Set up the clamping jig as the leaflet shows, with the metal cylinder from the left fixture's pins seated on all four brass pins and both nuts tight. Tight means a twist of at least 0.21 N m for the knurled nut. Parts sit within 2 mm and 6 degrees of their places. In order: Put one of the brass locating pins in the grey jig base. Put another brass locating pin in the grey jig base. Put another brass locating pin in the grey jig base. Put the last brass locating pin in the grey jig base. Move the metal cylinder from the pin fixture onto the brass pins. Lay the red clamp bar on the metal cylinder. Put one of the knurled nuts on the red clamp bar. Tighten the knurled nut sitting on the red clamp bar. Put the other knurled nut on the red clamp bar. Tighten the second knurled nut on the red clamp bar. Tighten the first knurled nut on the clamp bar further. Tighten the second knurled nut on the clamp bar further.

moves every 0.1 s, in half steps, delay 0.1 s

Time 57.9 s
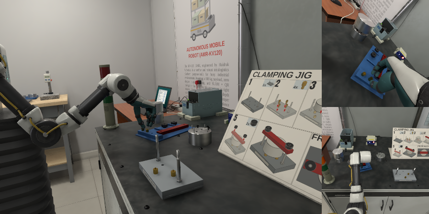C511 R479564473508600501573494568016t515531624i524562626m507562625r490541566l479539560e392554435

R498514502
R498506502
hold
hold
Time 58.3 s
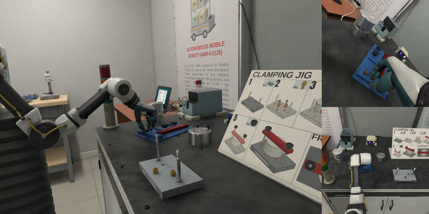C511 R479568473508600501573494568016t515531624i524562626m507562625r490541566l479539560e391555434

Rt500505500i500495500m500496500
hold
Rt500505500i500494500m500496500
Rt500504500i500494500m500496500
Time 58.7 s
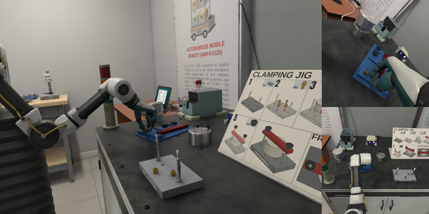C511 R479568473508600501573494568009t515535624i524558626m507559625r490541566l479539560e391555434

Rt500499500i500494500m499500500
Rt500503499i500498499m500499499
Rt501510497i499497498m500496498r500500498l500501498
Rt501514496i499497498m500495498r500500497l501500497
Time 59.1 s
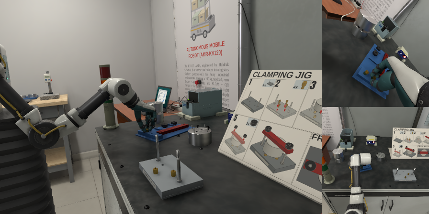C511 R479568473508600501573494568006t515535625i524554626m506558625r490541566l479539560e391555434

Rt501512496r500500497l501501497
Ri499496498m499495498r500500497l501501497
Rr500500497
Rm500493497r500500497l500500498
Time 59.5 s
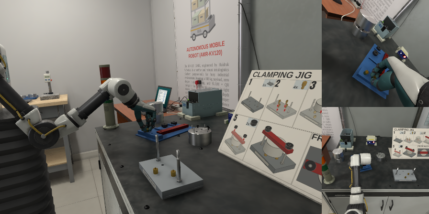C511 R479568473508600501573494568003t515538624i524553625m506558625r490541561l479540555e391555434

Rt501510497r500500497l500500498
hold
Rr500501497l500501498
Rt501511496l500501498
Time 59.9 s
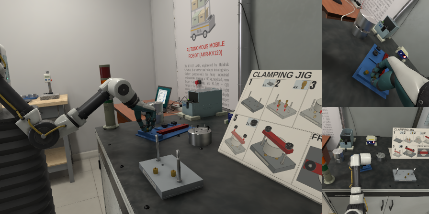C511 R479568473508600501573494568003t515538624i524553624m507558625r490541559l479540553e391555434

R498486500t501512496
R498476498r500501499l500501499
R502460488i499496499m499492497
R507456475r499501499
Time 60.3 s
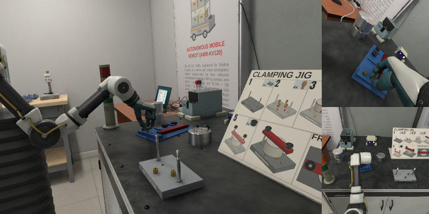C511 R479565472508600501573494568003t515538624i524553625m507559625r490542557l478542551e391555434

R516456448t501512496r499501499
R522464425m500492496
R530470406
R533476398t501513495i499495498m500491496
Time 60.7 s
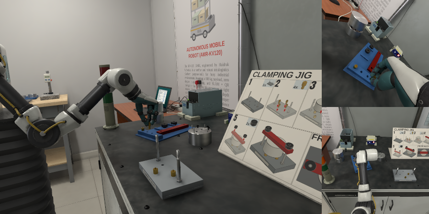C511 R483558461508600500573494568003t515538624i524553625m506558625r490543556l478542551e397552425

R534478394
R532478392
R533478390t501514495
R535478391
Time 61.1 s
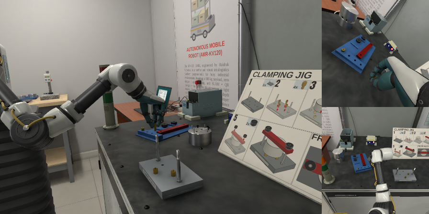C511 R490555440508600500573494568002t516538624i524553625m506558625r490543556l478542551e401544401

R534478394
R534478393
R534482394
R534490394
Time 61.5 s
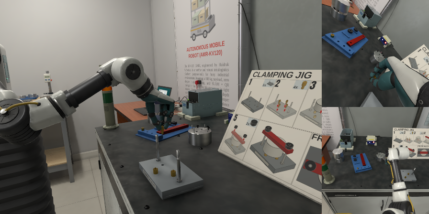C511 R496551418508600501573494568002t516538624i524553625m506558625r490543556l478542551e403531383

R533506398
R530522404
R526538413m499490495
R525546421
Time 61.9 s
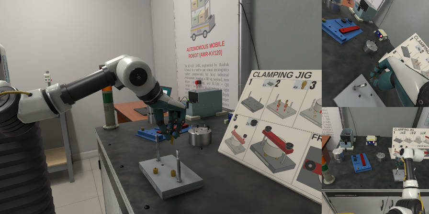C511 R503554398508600501573494568002t516538624i524553625m506558625r490543556l478542551e404523377

R520544439
R511534461
R503518482
hold
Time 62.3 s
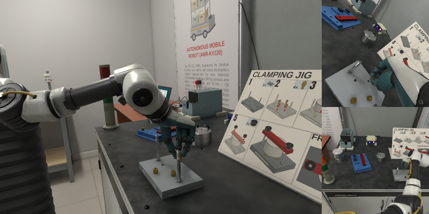C511 R507562387508600501573493568002t516539624i524552625m505558625r490543556l478542551e408521380

hold
hold
R494496501
R494500501
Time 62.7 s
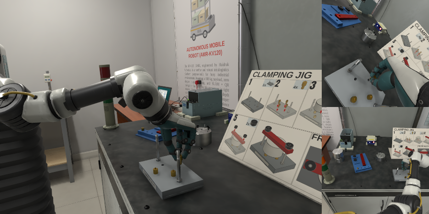C511 R507563386508600501573494568002t516539624i524552625m505558625r490543556l478542551e408522380

R492500500
R492502500t500513495i498497499
R492502500
R494504501
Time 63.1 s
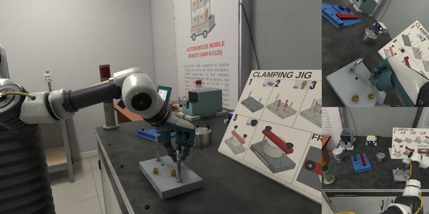C511 R506564386508600501573494568002t516539624i523553625m505558625r490543556l478542551e407522379

R496504499
R496506499
R498506502
R496506501
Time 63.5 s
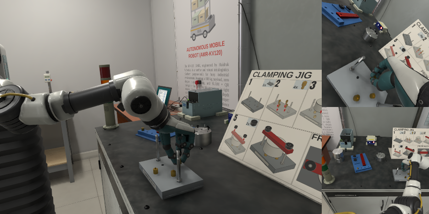C511 R506566386508600501573493568002t515539624i523553625m505558625r490543556l478542551e407522379

R496506501
R496506501
hold
R498500502t499513496m500490495
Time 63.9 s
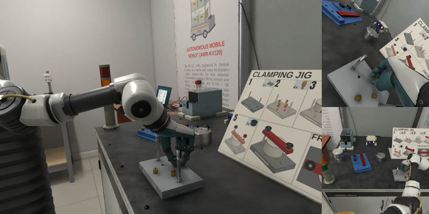C511 R506568386508600501573494568002t515539624i523553625m505558625r490543556l478542551e407523380

hold
R496496501
hold
hold
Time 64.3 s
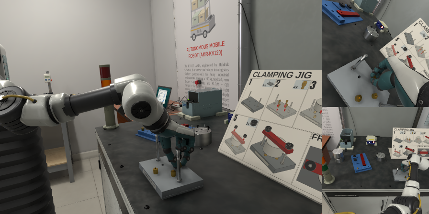C511 R506568386508600501573494568002t515539624i523553625m505558625r490543556l478542551e407523380

Rt499510496i500497499m500492496
Rt500503499i500499500m500497499
Rt500499500i500501500m500501500
Rt500497500i500503500m500503500
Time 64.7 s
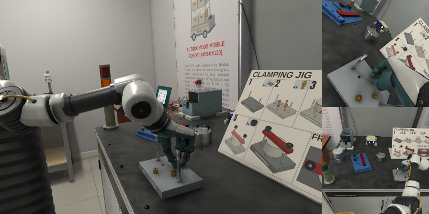C511 R506568386508600501573494568003t515538624i524553625m505559625r490543556l478542551e407523380

Rt500496500i500505500m500504500
hold
Rt500497500m500501500
Rm500498500
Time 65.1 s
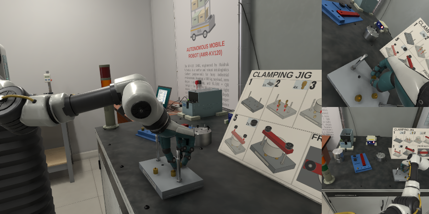C511 R506568386508600501573494568011t515535624i523558625m505563625r490543556l478542551e407523380

hold
Rt500498501
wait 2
Rt500498500
hold
R496490501
R495480503
R496466509
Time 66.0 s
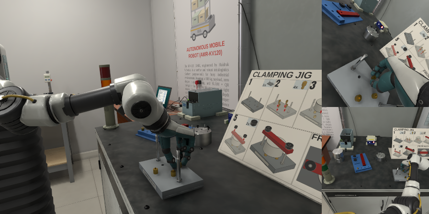C511 R506568386508600501573494568012t515533624i523558625m505561625r490543556l478542551e407523380

R498456524500498500500i500502500r500498504l501498503
R497454548i500503500m501500500r500499504l500499503
R498462577500496500500r500498507l500498505
R491476600500496500500m501501500
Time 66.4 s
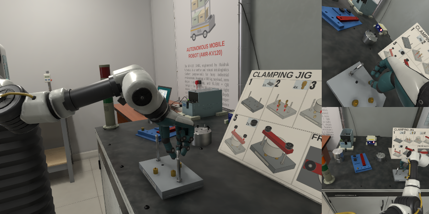C511 R506561391508600501572494569013t515532624i523560625m506561625r490541559l478541553e407522379

R483484613500494500500r500500503
R470492614500494500500r500500502l501500502
R460496615500494500500r500500502
R453496611500494500500i500501500l501500502
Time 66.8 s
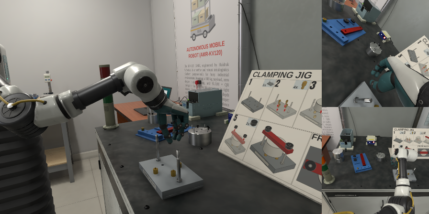C511 R504558411508600501570494571015t515532624i524561625m507562625r490540564l478539557e407529386

R446496614500492500500r500500501
R446496614l500500501
R446498612500494500500
R446498614500494500500t500499500m500501500
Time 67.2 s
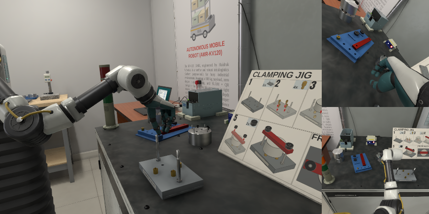C511 R494558436508600501567494574015t515532624i524562625m507562625r490540566l479539559e403541399

R446498612500492500500
R446496612500492500500
R446496612500494500500
R446500606500494500500
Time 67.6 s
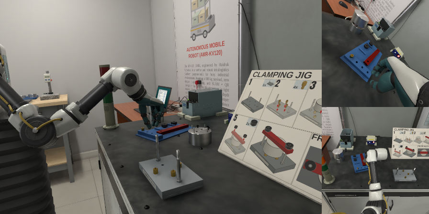C511 R485558456508600501563494577016t515531624i524562625m507563625r490540566l478539559e401548414

R445506598500494502500
R453512577
R466516553500496500500
R479516527
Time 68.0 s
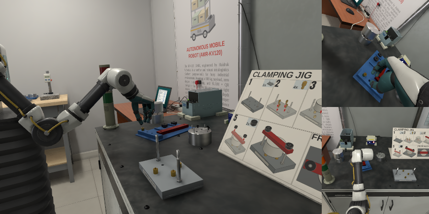C511 R476560475508600501561494579017t515531624i524562625m507563625r490540566l478539559e394553434

R488508510
hold
R498496502
hold
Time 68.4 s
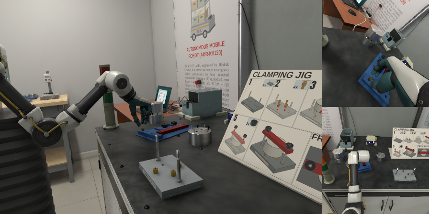C511 R473562478508600502560494580017t515531624i524562625m507563625r490540566l478539559e391554438

hold
hold
R500504500
R502512500
R500520500
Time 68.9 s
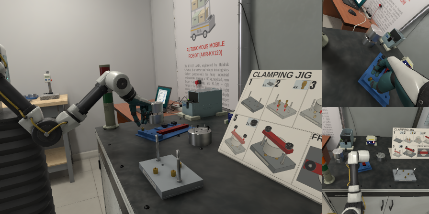C511 R473562479508600502560494580017t515531624i524562625m507563625r490540566l478539559e391554438

R500520502
R498520502
R498514502
R498508500
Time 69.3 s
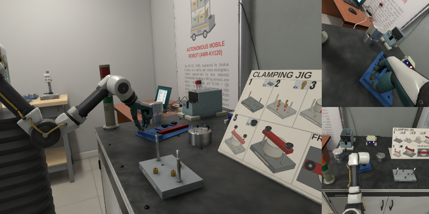C511 R474567479508600502560494580017t515531624i524562625m507563625r490540566l478539559e390555437

R498500500
hold
Rt500505500i500496500m500495500
hold
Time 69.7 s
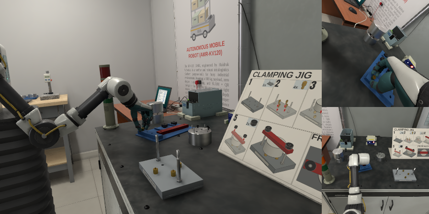C511 R474568479508600502560494580016t515531624i524562625m507563625r490540566l478539559e390556437

Ri500495500m500494500
Rt500505500i500495500m500494500
Ri500495500m500499500
Rt501503499i500499500m500498499
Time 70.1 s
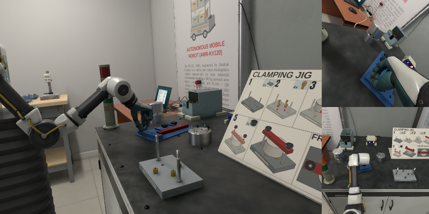C511 R474568479508600502560494580007t515535625i524557626m507557626r490540566l478539559e390556437

Rt501509497i499497498m499495497r500500499l501500499
Rt502514495i498495497m499492496r500500497l501500497
Rt501512496m499494497
Rt501512496r500500497l501500497
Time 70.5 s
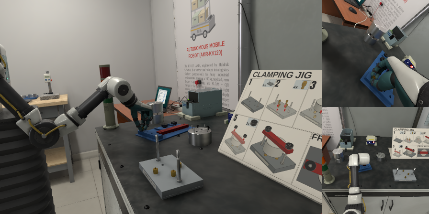C511 R474568478508600502560494580004t515536624i523556625m506555625r490540564l479539557e390556437

Ri499494498m500496498r500500497
Rt501512496l500500498
Rt501511496r500500497l500500498
Rl500500498
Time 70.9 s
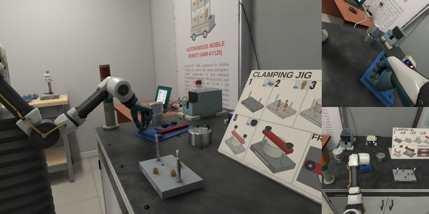C511 R474568478508600502560494580004t515537624i524556625m506555625r490540561l479539554e390556437

R498492502t501510497r500501497l500501498
R498480502i499495499l500501498
R499466494500502500500t500510497m500497499r500501498
R501452482i499495498r500501499l500501499
